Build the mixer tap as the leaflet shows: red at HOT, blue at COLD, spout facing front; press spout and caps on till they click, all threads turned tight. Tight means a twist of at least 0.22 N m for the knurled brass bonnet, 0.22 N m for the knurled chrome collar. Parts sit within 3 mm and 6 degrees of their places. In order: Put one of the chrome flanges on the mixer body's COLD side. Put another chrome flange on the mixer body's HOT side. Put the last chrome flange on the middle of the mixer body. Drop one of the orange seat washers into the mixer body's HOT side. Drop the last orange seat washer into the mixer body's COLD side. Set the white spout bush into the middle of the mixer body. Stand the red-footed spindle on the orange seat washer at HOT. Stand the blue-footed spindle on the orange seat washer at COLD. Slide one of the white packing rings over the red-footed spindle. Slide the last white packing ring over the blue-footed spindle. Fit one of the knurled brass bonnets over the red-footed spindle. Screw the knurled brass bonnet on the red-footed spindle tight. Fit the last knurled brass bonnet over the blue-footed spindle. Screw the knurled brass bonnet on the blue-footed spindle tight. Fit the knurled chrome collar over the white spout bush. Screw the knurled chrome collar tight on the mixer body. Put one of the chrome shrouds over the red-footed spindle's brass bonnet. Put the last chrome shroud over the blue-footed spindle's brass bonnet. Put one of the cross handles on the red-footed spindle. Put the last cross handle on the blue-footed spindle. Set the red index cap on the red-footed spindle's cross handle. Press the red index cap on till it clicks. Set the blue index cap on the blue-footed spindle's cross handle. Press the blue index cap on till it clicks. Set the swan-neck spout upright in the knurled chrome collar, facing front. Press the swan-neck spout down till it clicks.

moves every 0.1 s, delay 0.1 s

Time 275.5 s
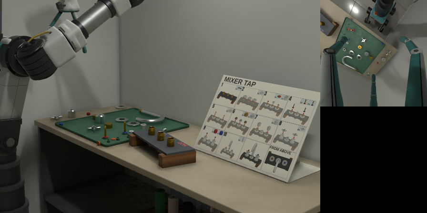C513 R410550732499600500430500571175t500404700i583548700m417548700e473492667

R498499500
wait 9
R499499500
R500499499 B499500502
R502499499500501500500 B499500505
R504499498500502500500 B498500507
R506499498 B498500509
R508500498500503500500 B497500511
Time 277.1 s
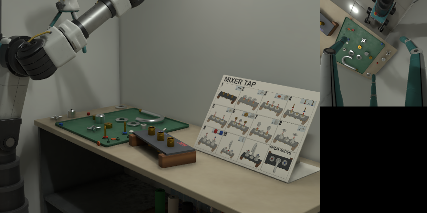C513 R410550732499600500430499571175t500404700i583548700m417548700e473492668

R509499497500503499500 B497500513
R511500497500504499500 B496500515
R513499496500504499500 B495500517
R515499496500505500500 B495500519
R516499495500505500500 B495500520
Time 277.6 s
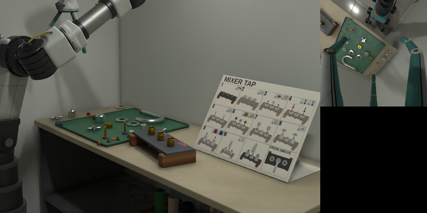C513 R410550732500600500429500571175t500404700i583548700m417548700e473493669

R517499495500505500500 B495500521
R518499494500506500500 B494500523
R518499494500506500500 B494500524
R519499494500506500500 B494500524
R520499494500506500500e511504483 B494500524
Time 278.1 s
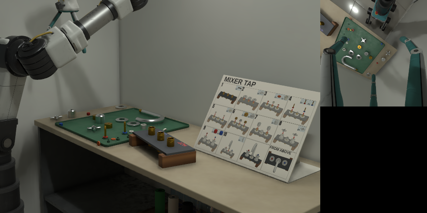C513 R410550732499600500429499571175t500404700i583548700m417548700e475495670

R520499494500506499500e511503482 B493500525
R520499493500506499500e511503482 B493500525
R520499493500506499500 B493500525
R520499494500506500500 B494500525
R520499494500506500500 B494500524
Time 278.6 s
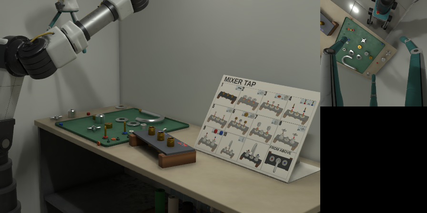C513 R410550732500600500429500571175t500404700i583548700m417548700e475496671

R519499494500506500500 B494500523
R518499494500506500500 B494500522
R517499494500506500500 B494500521
R516499495500505500500 B495500520
R515499495500505499500 B495500519
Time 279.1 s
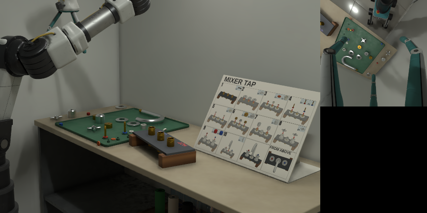C513 R410550732499600500430499571175t500404700i583548700m417548700e477499673

R513499495500504499500 B496500517
R511499496500504499500 B496500515
R509499496500503500500 B497500512
R508499497500503500500 B497500510
R507499497 B498500509
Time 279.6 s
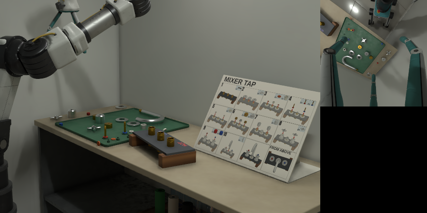C513 R410550732500600500430499571175t500404700i583548700m417548700e477500674

R505499497500502500500 B498500507
B499500504
R500499499
R499499501 B500500501
R500499501e501499497 B500500503
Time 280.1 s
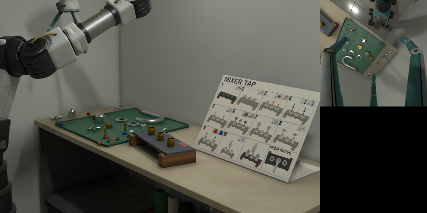C513 R411550731499600500430499572175t500404700i583548700m417548700e478501674

R501499499 B500501505
R503499496500501500500 B500501507
R505499494500502500500 B500501509
R508499493500503500500 B500501512
R510499492500504500500 B500501514
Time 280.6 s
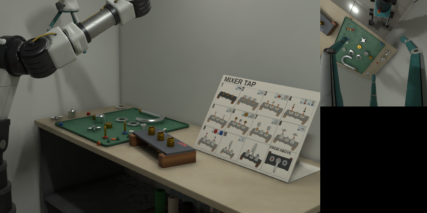C513 R410550732499600500429499571175t500404700i583548700m417548700e477501675

R511499492500504499500 B499501516
R512499491500504499500 B499501517
R514498489500504500500 B500501519
R515499489500505500500 B500502520
R517499488500505500500 B500502522
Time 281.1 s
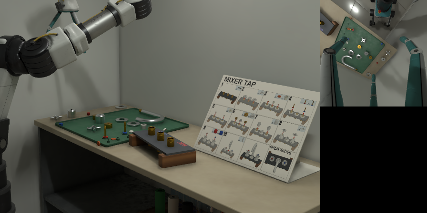C513 R410550733500600500429499571175t500404700i583548700m417548700e478502678

R517499487500506500500 B499502523
R517498486500506500500 B500502523
R519499486499506500500 B500502524
R519499486500506499500 B500502525
R519499486500506499500 B499502525
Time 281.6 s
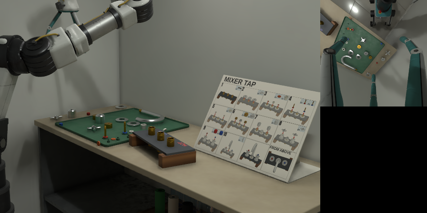C513 R410550733499600500429499571175t500404700i583548700m417548700e480505681

R519498485500506499500e513507476 B499502525
R519498485500506500500 B499502525
R519499486500506500500 B500502525
R519499486500506500500 B500502524
R518499487499506500500 B500502523
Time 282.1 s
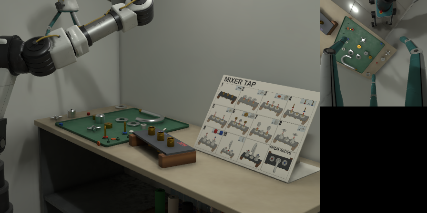C513 R409550733499600501429499570175t500404700i583548700m417548700e480508684

R517499487499506500500 B499502522
R516499487500505500500 B499501521
R515499488500505499500 B500501520
R515499488500505499500 B500501519
R514499490500504500500 B500502517
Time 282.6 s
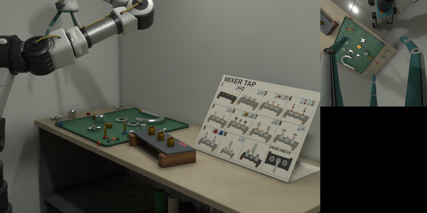C513 R410550733499600500429499571175t500404700i583548700m417548700e481512688

R511499491500504500500 B500501515
R510498491500503500500 B500501513
R508499493500503499500 B500501512
R507499494 B499501509
R504499495500502500500 B500501507
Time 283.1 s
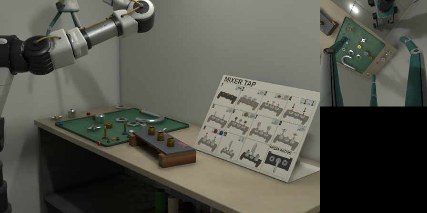C513 R410551733500600500429500571175t500404700i583548700m417548700e481515690

R503498496 B500500505
hold
hold
R500499498
hold
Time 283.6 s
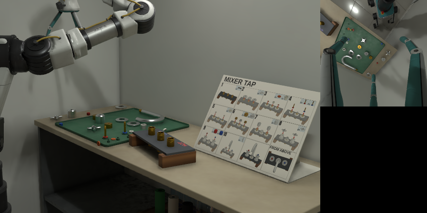C513 R410550733499600500429500571175t500404700i583548700m417548700e481516691

hold
R513505496500496500500
R528512492500491500500
R545519489500486500500
R553522487500483500500e523536452
R540517490500487500500e517527460
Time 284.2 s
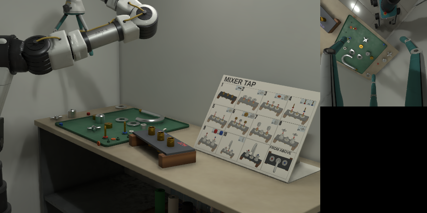C513 R418554731499600500424499565175t500404700i583548700m417548700e485522685

R522509493e509514474
R505502497500497499500
hold
hold
hold
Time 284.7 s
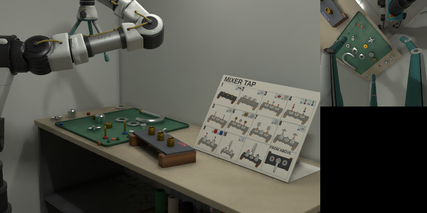C513 R429558729499600500417499556175t500404700i583548700m417548700e489528676

hold
hold
R498498498
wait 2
R499498499
R499498499
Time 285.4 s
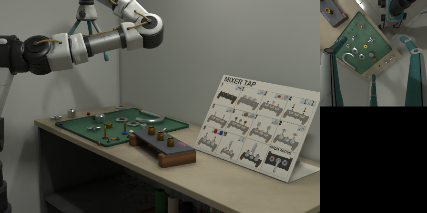C513 R428558728499600500417500556175t500404700i583548700m417548700e489527676

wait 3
R499500499e502501495
Re503499492
Re503495491
Re503493491
Re503491490
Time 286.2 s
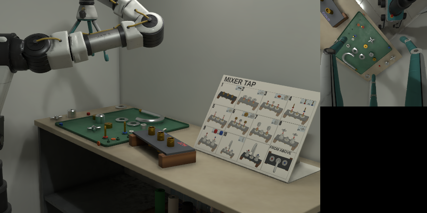C513 R429558728499600500417500556175t500404700i583548700m417548700e489526675

Re503489489
Re503488488
Re503488488
Re503489489
Re503490490
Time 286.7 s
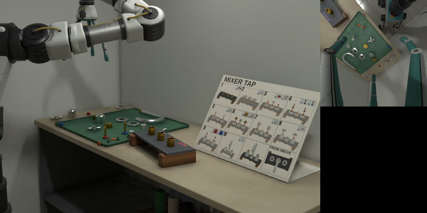C513 R428558728499600499417500556175t500404700i583548700m417548700e490520671

R498498499e503490491
Re503492491
hold
hold
hold
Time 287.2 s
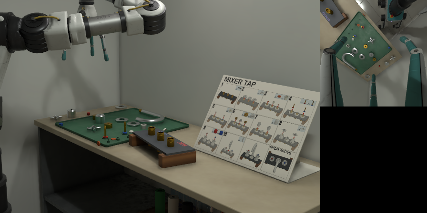C513 R428558728499600500417500555175t500404700i583548700m417548700e491515669

R499498499
hold
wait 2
R519507494501494500500
R540517490501487500500
R558525485500482500500
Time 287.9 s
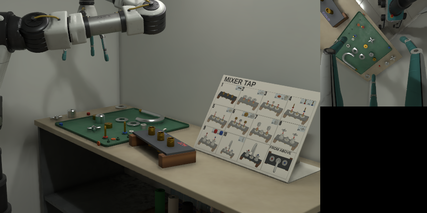C513 R429558728499600500416499555175t500404700i583548700m417548700e491515668

R564527484500480499500
R564527485500480499500
R563527486500480499500
R562527485500480499500e495524449
R561527485500480499500e494512450
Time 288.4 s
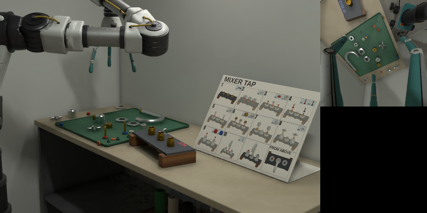C513 R455570723499600500405499530175t500404700i583548700m417548700e493532647

R554523487501482498500e493501458
R544519489501485498500e494494466
R528510493e496494477
R513505496500495499500
R503500498
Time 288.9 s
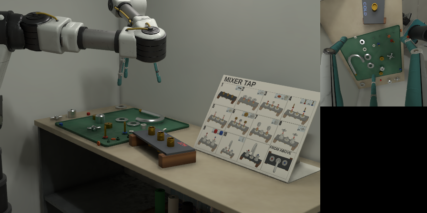C513 R477580718499600500400499506175t500404700i583548700m417548700e490534631

hold
hold
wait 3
R498499500
hold
hold
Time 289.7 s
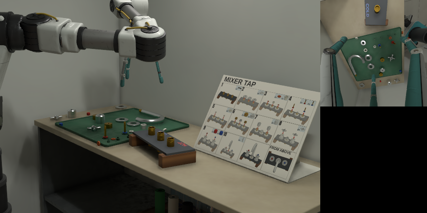C513 R478580718500600500400500505175t500404700i583548700m417548700e490533631

hold
hold
R498503499e500491494
R498512499
R499516499
hold
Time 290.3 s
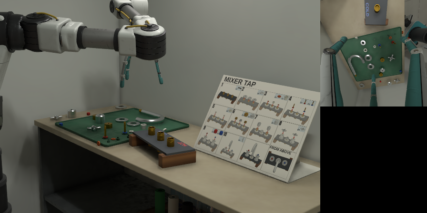C513 R478581718500600500400500505175t500404700i583548700m417548700e490532630

hold
hold
hold
hold
hold
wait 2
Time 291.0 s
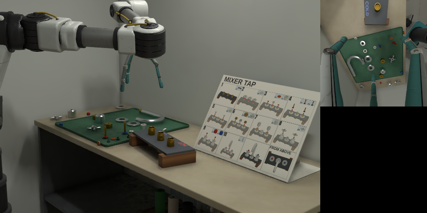C513 R478585718500600500400500505175t500404700i583548700m417548700e490531629

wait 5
R489501510500494500500
R479504522500488500500
R467508536500481500500
R461510544500478500500
R458510547500476500500
R457510548501475500500
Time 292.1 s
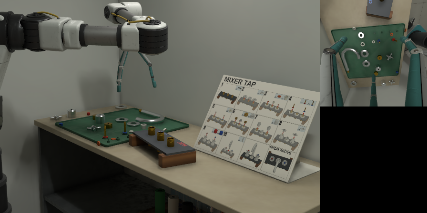C513 R469587728500600500401500487175t500404700i583548700m417548700e492529640

R456510548501475500500
R456510548501474500500
R456510547501474500500
R457510547501475500500
R462509541501478500500e489497551
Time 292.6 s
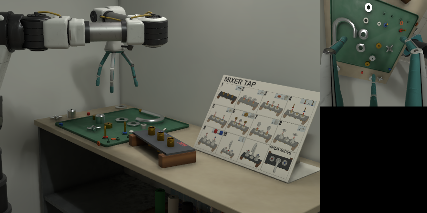C513 R452592748500600499412500452175t500404700i583548700m417548700e492526667

R469508533501482500500e489495542
R480504521501489500500e493497523
hold
hold
hold
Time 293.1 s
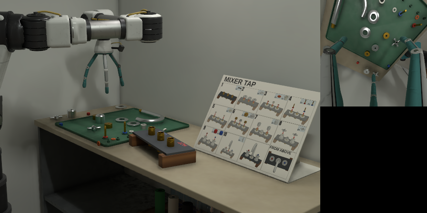C513 R440595762500600500426500433175t500404700i583548700m417548700e488525683

hold
hold
hold
R499498498
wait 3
R500501506501505501500t500503500i498499500m502499500
R501504514501511501500t500508500i493496500m507496500
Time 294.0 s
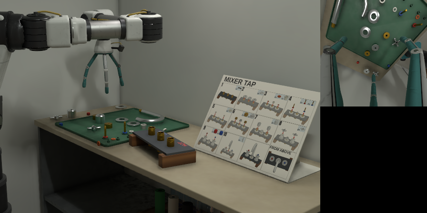C513 R440595761500600500426500433175t500404700i583548700m417548700e488525683

R502507523502516502500t500512500i490494500m510494500
R502508528502520502500t500511500i490494500m510494500
R502508530502521502500t500511500i490495500m509495500
R503508530502522503500t500511500i490495500m510495500
R503508531502522503500t500511500i491495500m509495500
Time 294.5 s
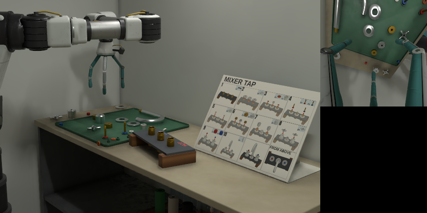C513 R441598770497600502413499451148t500420700i569540700m430540700e486526688

R503509531503523503500t500511500i491494500m509494500
R502509531502522503500t500511500i491494500m509494500
R502508531502522503500t500511500i490494500m510494500e492501517
R502508531502522503500t500511500i490495500m510495500
R503508530502523503500t500511500i490494500m510495500
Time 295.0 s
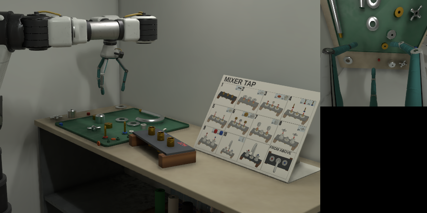C513 R443602783494600505403496478115t500437700i556532700m444532700e483527695

R503508530502522504500t500511500i490494500m510494500
R503508530501522504500t500505500i494496500m506496500
R503508531501522504500t500520497i475486496m525486496
R502508531501522504500t500502500i498499500m502499500
R502509530501521504500
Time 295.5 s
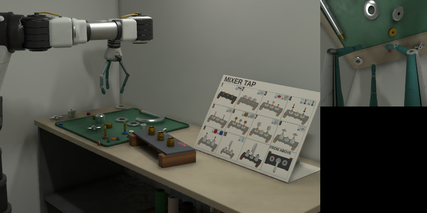C513 R444606798491599509401490513072t500457699i536521699m463521699e479528703

R502509530501520504500
R502509529501519504500
R502510527501517504500e486504518
R501509523501514503500
R501507520501512502500
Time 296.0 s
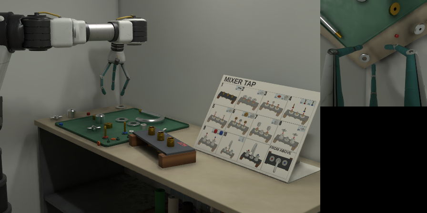C513 R445611811488598513410484540079t500454700i540523700m460523700e473531711

R500507518500510502500
R500507518500509502500
R500507517500509502500
R499507517500508501500
R500507516500508501500
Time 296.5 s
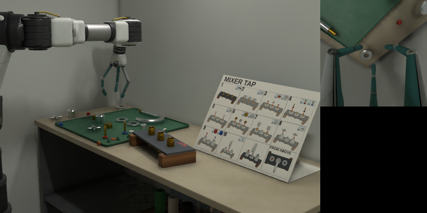C513 R446615820486598514418481554079t500454700i540523700m460523700e468532718

R499508517500507501500
R500508517500507501500
R500508517500507501500
R499508516500508501500
R499508516500508502500
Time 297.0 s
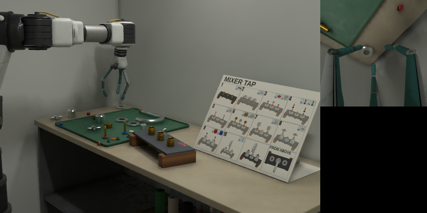C513 R446618826486598515424480561079t500454700i540523700m460523700e461535724

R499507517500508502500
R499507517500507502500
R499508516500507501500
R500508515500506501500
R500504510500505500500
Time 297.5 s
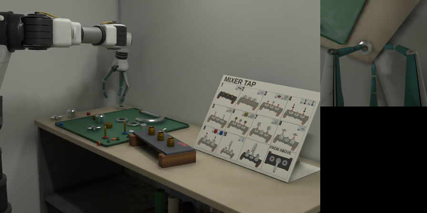C513 R446622835485598516432478570079t500454700i540523700m460523700e452537731

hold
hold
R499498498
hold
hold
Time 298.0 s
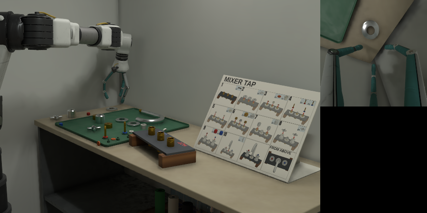C513 R447624838485598516436478573079t500454700i540523700m460523700e447539734

R495499489499497498500t500503499i497498499m503498499
R492500481497494496500t500512498i485491497m515491497e512496491
R489501473495490493500t500503500i496498500m504498500e513494493
R488501472494488491500t500498501i503502501m497502501
R487502471492486491500
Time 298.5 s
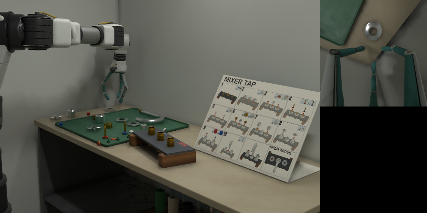C513 R445625834488598513431482570059t500462699i530517698m470518698e451537732

R486502472492486491500
R488501473492488493500t500499500
R489501475494491494500
R493500482496494496500
hold
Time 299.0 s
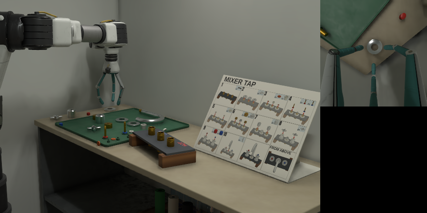C513 R441626822499600502418498557074t500457700i537522699m462522700e454536730

hold
hold
hold
R498507499
R497515499
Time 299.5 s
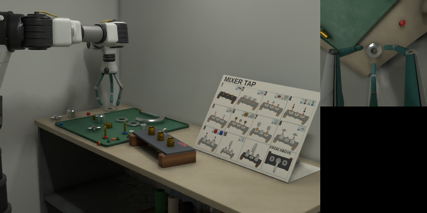C513 R440626820500600500417500555074t500457700i537522699m462522700e455535729

R497521499
R497520500
R498516499
R499511499
R500506498
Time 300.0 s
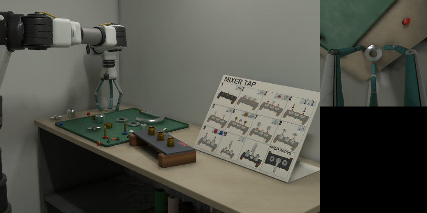C513 R440634820500600500417500555074t500457700i537522699m462522699e453539730

R500506498
hold
hold
R500503498
R500500498
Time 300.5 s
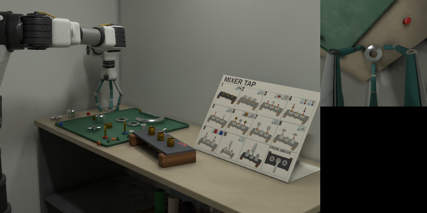C513 R440634820500600500417500555074t500457699i538521699m463521699e452540731

Ri500501501
R499499498
hold
hold
Ri500501501
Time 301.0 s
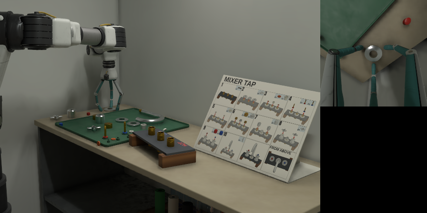C513 R440634820500600500417500555074t500457700i537522699m462522699e453540730

Rm499500501
Rt500505500i496498500m504497500
Rm504497500
Rt500505500i495498500m505497500
R500500498t500505500i496498500m505498500
Rt500505500i496498500m505498500
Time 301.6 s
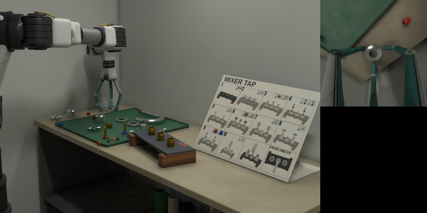C513 R439634820500600500416500555068t500461700i536521700m465520700e453540730

Rt500505500i496497500m505497500
Rt500505500i496497500m505497500
Rt500505500i496497500m505497500
Rt500501500i495497500m501500500
hold
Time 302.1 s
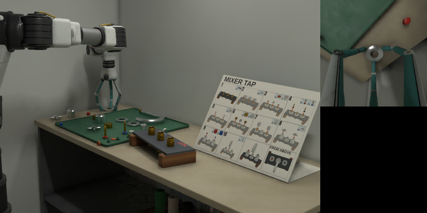C513 R439634820500600500417500555056t500468700i532519700m470517700e453540730

Rt500505499i495497499m506496499
Rt500513497i488493497m514492496
Rt500518495i480488494m522487493
Rt500518495i478487494m523486493
R500493497t500516496m522486494
R501482495e504490500
R505474486
R510472471
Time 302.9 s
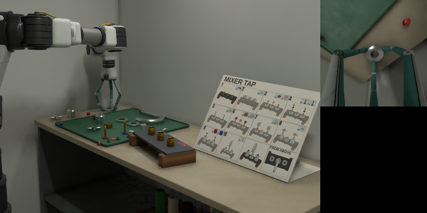C513 R440633819500600500417500555051t500472699i530518699m472517699e454539730

R516479453500498500500
R521484441500496500500
R524487434499494501500
R525488431499493501500e546491441
R525489431499492501500e541491440
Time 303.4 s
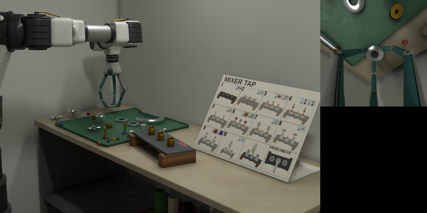C513 R447624802500600501415500552051t500472699i530518699m472517699e471533714

R524489431499491500500e536493439
R524489431499491500500e532494437
R525489431499490500500
R525489431499490500500
R525489431499490500500
